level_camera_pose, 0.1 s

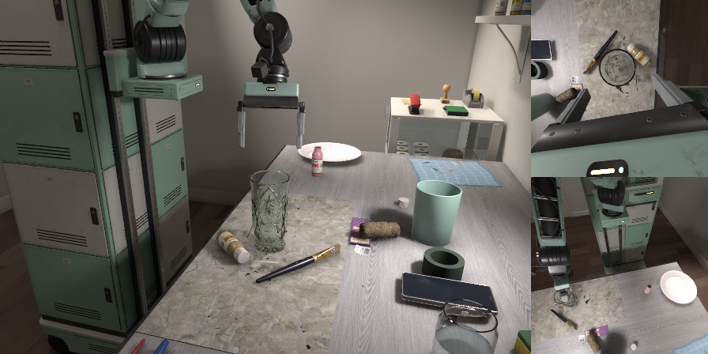R 9 241 816, -3 94 -33, -100 0 8, 110. Camera 472, 0 36 93, 100 0 0
R502560454497594467400500508110

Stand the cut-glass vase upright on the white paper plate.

R503563453497594467400500508110
